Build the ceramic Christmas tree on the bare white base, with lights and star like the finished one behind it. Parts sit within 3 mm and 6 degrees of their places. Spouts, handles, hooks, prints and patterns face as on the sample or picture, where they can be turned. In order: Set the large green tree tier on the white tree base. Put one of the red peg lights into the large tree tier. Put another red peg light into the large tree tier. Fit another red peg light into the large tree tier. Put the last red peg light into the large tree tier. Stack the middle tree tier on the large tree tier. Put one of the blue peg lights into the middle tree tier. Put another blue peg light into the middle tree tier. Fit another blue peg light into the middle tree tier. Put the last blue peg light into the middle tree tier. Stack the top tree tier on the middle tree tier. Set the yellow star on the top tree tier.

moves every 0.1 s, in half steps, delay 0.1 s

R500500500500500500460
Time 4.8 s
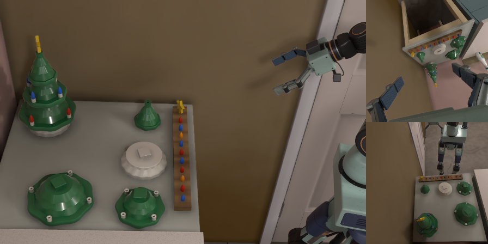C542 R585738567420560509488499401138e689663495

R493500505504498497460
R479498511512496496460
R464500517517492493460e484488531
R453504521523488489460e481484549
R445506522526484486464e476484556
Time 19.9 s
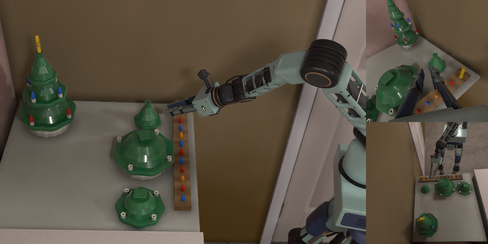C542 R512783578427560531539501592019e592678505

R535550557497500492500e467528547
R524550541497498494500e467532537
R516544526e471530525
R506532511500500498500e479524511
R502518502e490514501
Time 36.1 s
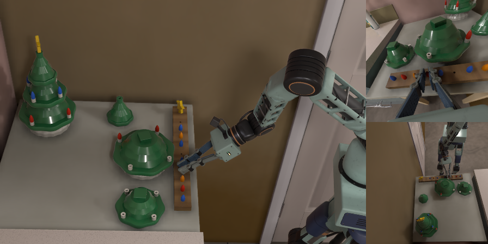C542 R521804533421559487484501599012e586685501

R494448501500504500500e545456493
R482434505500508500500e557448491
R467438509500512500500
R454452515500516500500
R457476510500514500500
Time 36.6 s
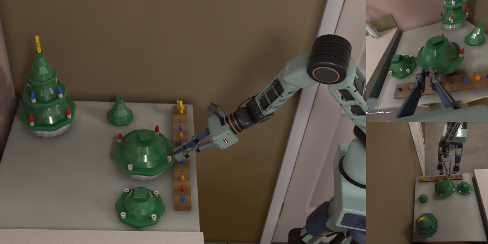C542 R514788535420559494493501600012e599673500

R473500506500512500500
hold
R496502501
hold
hold
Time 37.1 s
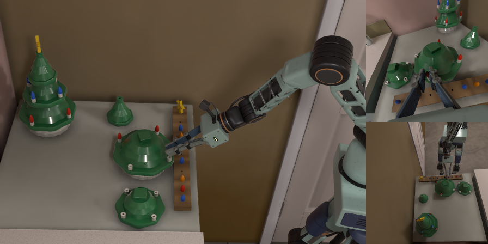C542 R510788536420559498498501600012e598674499

hold
R500504500
R502506500
R500508500
R500510500
R500512500
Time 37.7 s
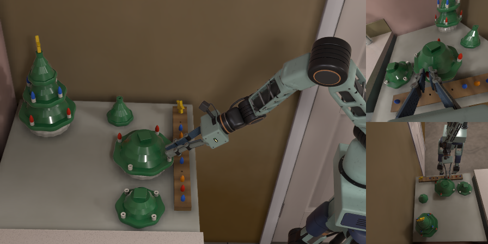C542 R511789536420559498498501600012e597675499

R500512500
R500512500
R500508500
hold
hold
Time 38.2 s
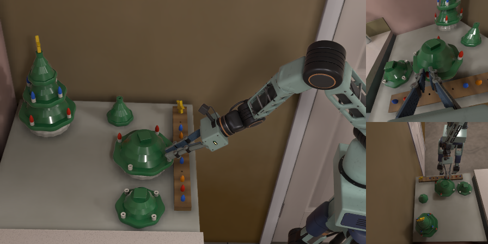C542 R511792536419559498498501600012e595677498

R500502500502500500510
R500502500502500500507
hold
hold
R500496500
R500486500
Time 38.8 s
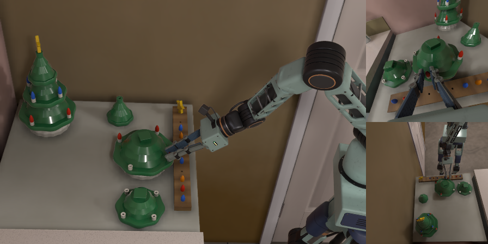C542 R511792536420559498498500600019e595677498

R502474498
R505464491499496496500e535470507
R509462478501490494500
R520480459502484490500
R529506439502480488500
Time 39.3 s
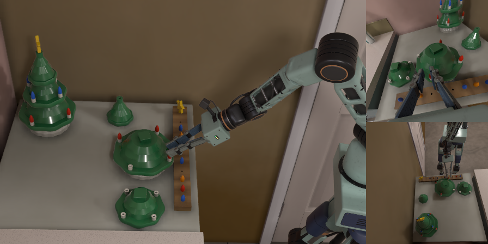C542 R512785533421561496495500600019e602671499

R530528433502480488500
R529540437500480488500
R527544447500482490500
R518540461501484492500e482516485
R512534474501488492500
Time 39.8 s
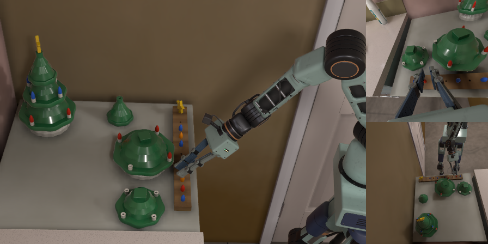C542 R520793516431570482475500597019e603670497

R506524487501492494500
hold
R500502500
hold
hold
R498518500
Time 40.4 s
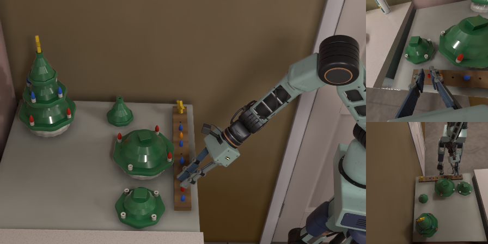C542 R521797513434573480470500596019e602672497

R498534500
R500532500
R500522500
R502512502
hold
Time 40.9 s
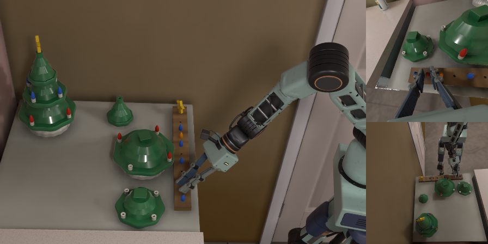C542 R521803513434573480470500596019e596677495

hold
R500500500500500500481
hold
hold
hold
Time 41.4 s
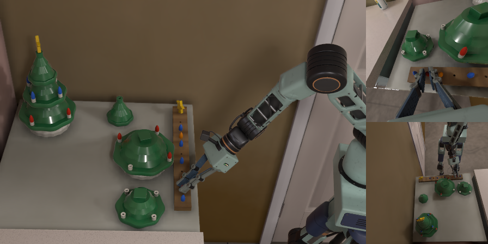C542 R521804513434573480470500596012e596677495

hold
hold
hold
hold
R500486500
R498472500
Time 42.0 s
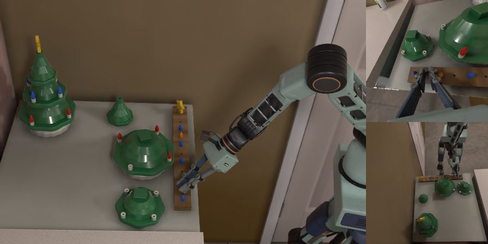C542 R521803513434572480471500596012e596676495

R486458504500494500500
R467452509500486500500e514482526
R442456517500480500500e494498527
R425464523500480500500e474516528
R419474524498480500500e461528524
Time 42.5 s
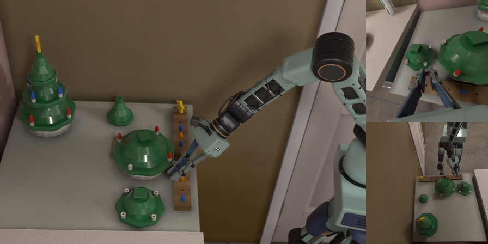C542 R509791517438573471458500591012e598674502

R415478525500480502500
R413484527500480502500
R413488525500480502500
R422492522500480502500
R434496520500482502500
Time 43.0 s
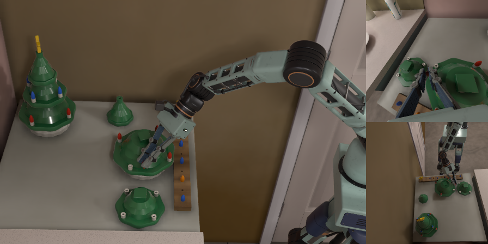C542 R486787524445573460441500581012e583687509

R457500512498486502500
R477502506498490502500
R490500501500494502500
hold
hold
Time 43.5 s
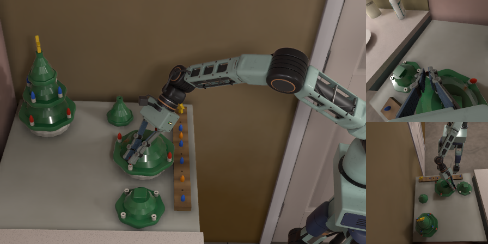C542 R480787526448572455434500575012e578693513

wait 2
R500504500
R500508500
R500510500
R502512500
R502512500
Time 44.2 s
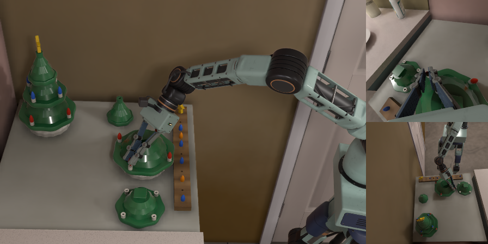C542 R480789526448572455434500575012e578694513

R500512500
R498510500
R498506500
R500502500
hold
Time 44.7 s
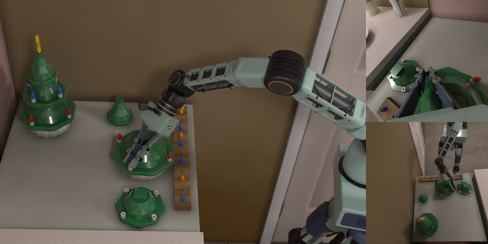C542 R480791526448572455434500575012e577695514

hold
R500500500500500500510
R500500500500500500507
hold
hold
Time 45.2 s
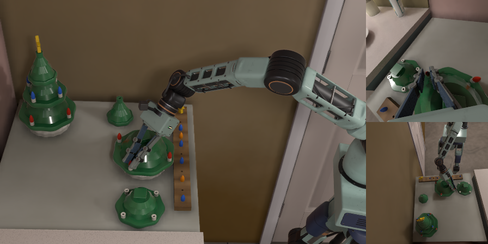C542 R480791526448572455434500575019e577695514

hold
R500492500
R500478500
R501472496500506500500
R504476487499516504500
R508486474497524507500
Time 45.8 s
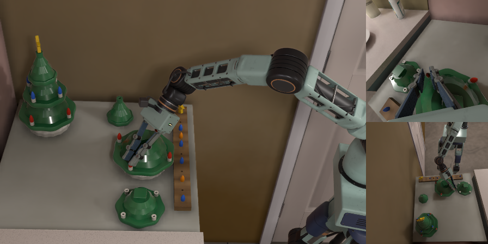C542 R480787525446572457437500578019e580691511

R513492464497530509532
R517494453497534509500e541456451
R520498446497534509500e541464447
R522502442497534509500e540470445
R522506442497534509500e536480440
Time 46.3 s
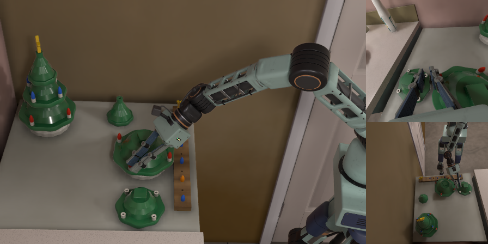C542 R484785513429565473463498593019e591680499

R520508442495534509500e532492429
R519508449497534509500e530504417
R514508461497532509500e527514413
R510506470497528507500e524520420
R505506481497524507500e520522434
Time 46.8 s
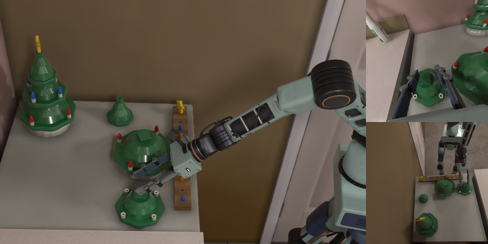C542 R489787500420559493491499600051e598680481

R502502490499516504500e513518454
R502502498498510502500e508512473
hold
hold
hold
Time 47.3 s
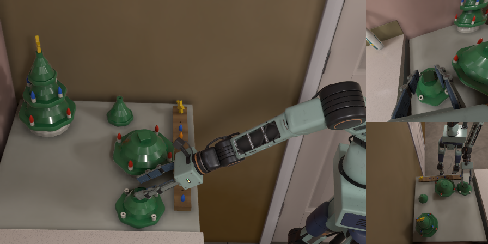C542 R490788497418557503504501600051e601684470

R500502498
R500514498
R500524498
R500524500
R500516500
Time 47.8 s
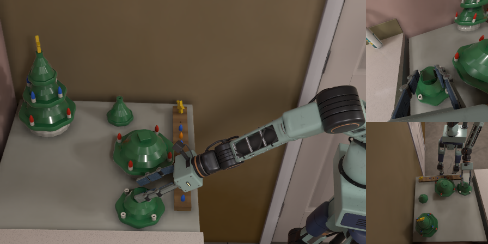C542 R490792497418557503504501600051e599687469

hold
hold
R500500502502500500500
R500500502502500500460
R500500500500500500460
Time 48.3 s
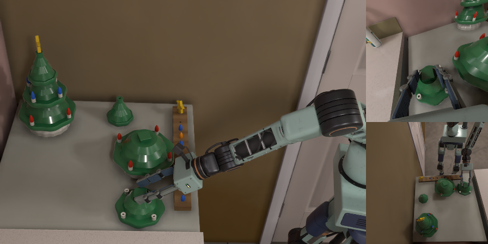C542 R490793497418557503504500600049e599688468

R500500498500500500460
R500500500500500500460
hold
hold
hold
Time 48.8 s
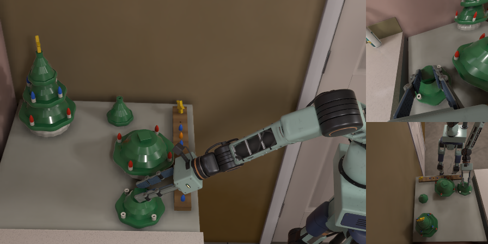C542 R490793497418557503504501600036e599688468

hold
R500486500
R500468500
R499442504500498502500
R500424512500496502500
R502412526498490500500
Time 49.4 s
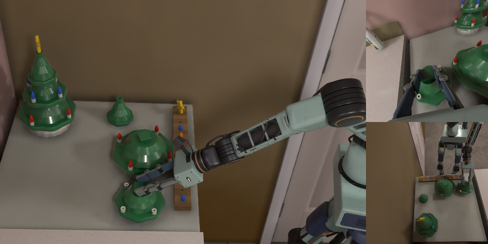C542 R490785498418557502503500600036e602682471

R500408542498486500500e531432597
R499416563500484502500e527444601
R499428573500484502500e522458604
R499442587500484502500e514474595
R500456595500482502500e501490575
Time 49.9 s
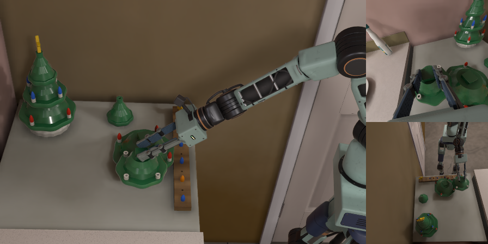C542 R490761516418557490488501599036e611665502

R499474601500482502500
R501488601500482500500
R502498593502482500500
R501506577502482502500
R500508553500486502500
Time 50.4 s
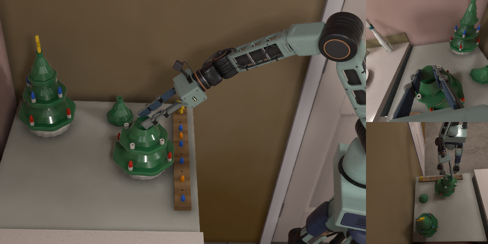C542 R491758541422557475470500595036e604669516

R499508533500490500500
R500504512
R502500502502498502500
R502498500
hold
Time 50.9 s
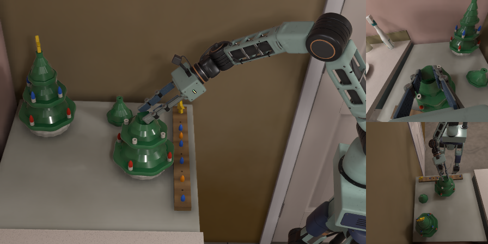C542 R491760546423557471465499594036e601671519

hold
R500504500498500500500
R500508500
R500510500
R502508500
R502508500
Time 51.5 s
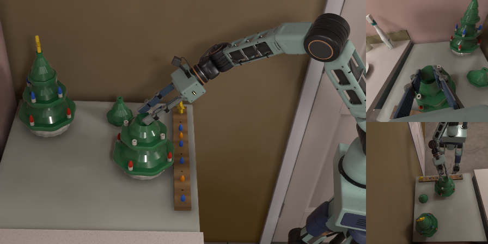C542 R491762546423557471465500594036e599672520

R502510502
R500510502
R500510500
hold
hold
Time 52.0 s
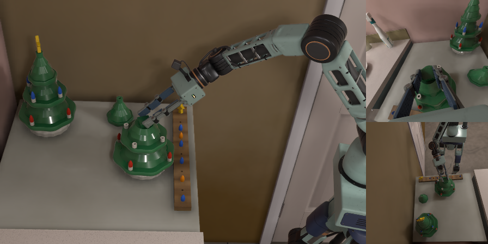C542 R491765546423556471465500594036e598673520

R502502500500500500511
hold
hold
hold
R500500500
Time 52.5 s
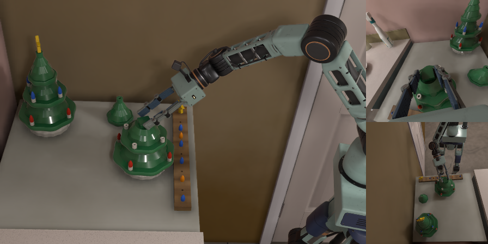C542 R491765546423556471465500594047e598673520

R500492500
R502478498
R512472484501500496500
R525472466504502489500
R538488446504502487500
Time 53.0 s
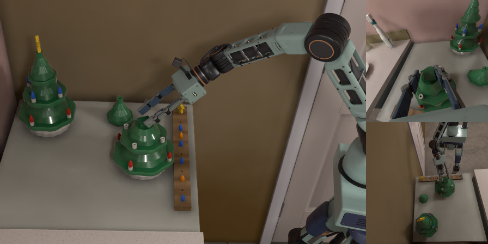C542 R492761545423558471465500594047e601671519

R546508432504502487472
R550526428504502487500
R550534430504502487500
R549542434504502487500
R549548436504502489500
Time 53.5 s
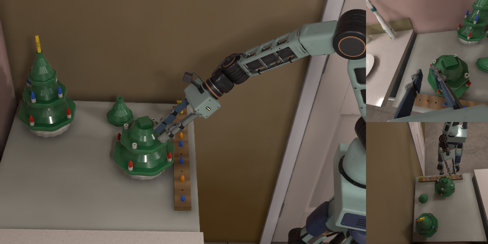C542 R504764527430567476468500595024e614663511

R545554439502502490500
R543560439502500490500
R538566446502500490500e488508472
R535572450502502490500
R527572462504502489500
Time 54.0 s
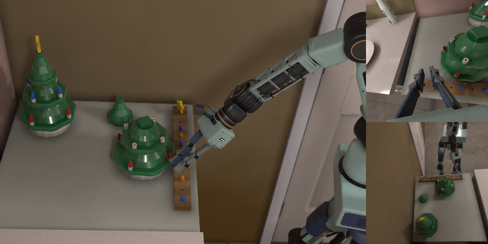C542 R516780510437574479469501595019e616662506

R518566475504502489500
R512556484
R505538491
R502520498
R500506500500500498500
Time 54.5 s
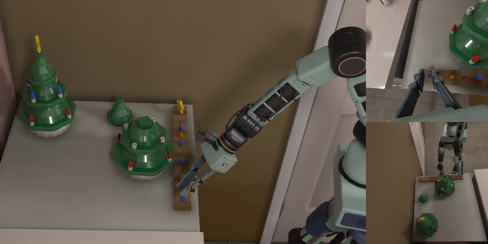C542 R521796503441579482471500596019e607668499

hold
hold
R500518500
R500534500
R500534500
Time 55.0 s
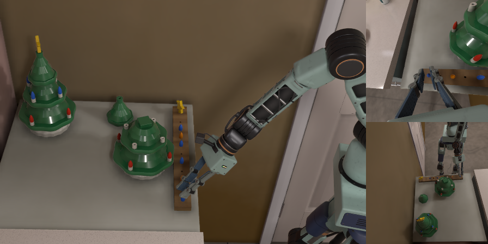C542 R521799504442579482471501596019e603671497

R500522500
R500510502
hold
R500500500
R500500500500500500481
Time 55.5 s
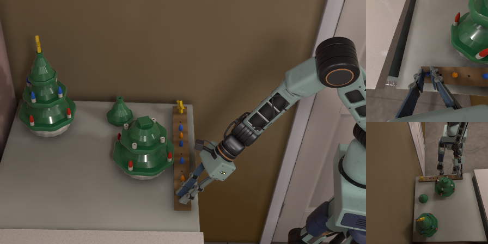C542 R521804504442579482471500596019e601673496

hold
hold
hold
hold
hold
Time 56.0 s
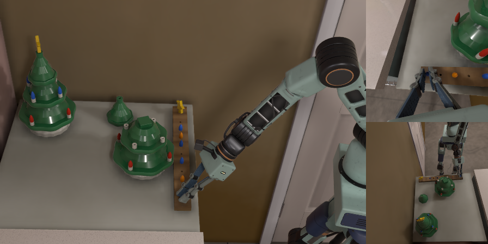C542 R520804504442579482471500596012e601673496

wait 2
R500486500
R500470500500498500500e524482509
R493452505500496500500
R481440511500492500500
R465432525500486500500
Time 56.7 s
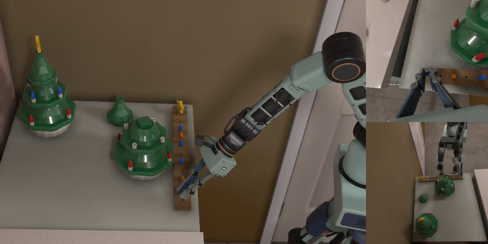C542 R520798504442579481469500595012e605669498

R451430536500482500500
R441436541500482500500e490504516
R438442544500484500500
R436448544500484500500
R433452551500484500500
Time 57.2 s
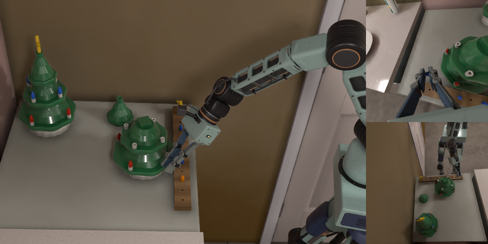C542 R505778515446580472454500589012e604669506

R429458553500482502500
R427464551500482502500
R434474546498482502500
R445486539498482502500
R463500526500486502500
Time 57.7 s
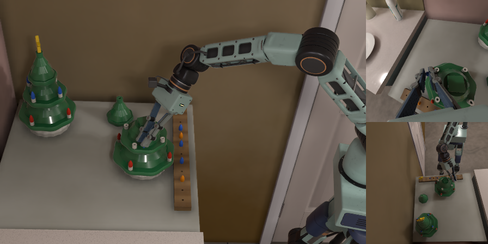C542 R488768527452580464441501580012e592678513

R480510513500490502500
R492508503
hold
hold
hold
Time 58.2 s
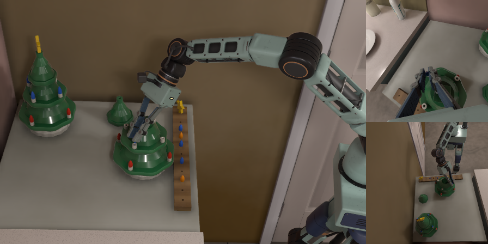C542 R483769531454579460434500575012e586684517

hold
R500502498
R498506498
R498510498
R500512500
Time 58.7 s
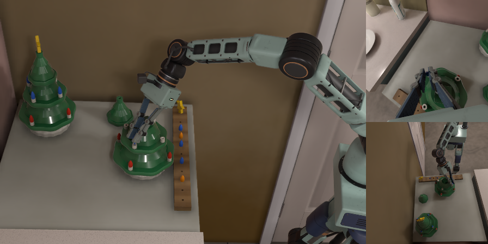C542 R482770531454580460434500575012e585685517

R502512502
R500510500
R498510500
R500508500
R500504500
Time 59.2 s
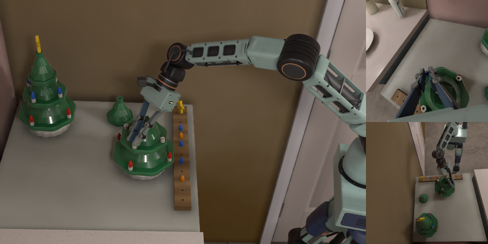C542 R482773531454580460434500575012e585686517

hold
hold
R500500500500500500510
R500500500500500500507
hold
hold
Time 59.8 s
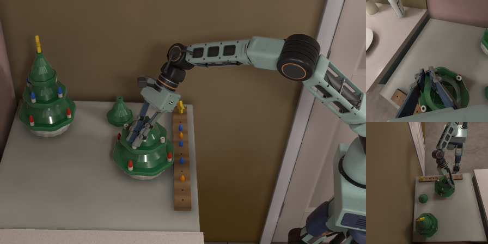C542 R483773531454579460434500575019e585686517

R500496500
R500484500
R502472500500502502500
R516468496499508504500
R537472492495516509500
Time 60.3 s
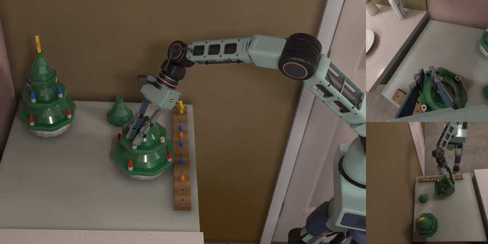C542 R483769531453579461435499576019e588682516

R562482493494524513500
R584496495494530513500
R592514508494530511500
R592532521494528511500
R584548532494526511500
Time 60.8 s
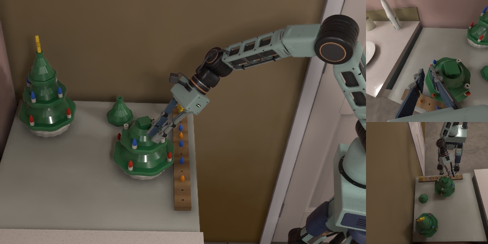C542 R503768531435570470457498590019e609666515

R574562535493526509500
R556572536493524509500
R542580536495522509500e449530508
R529580530497518509500e434542502
R515568518497514507500
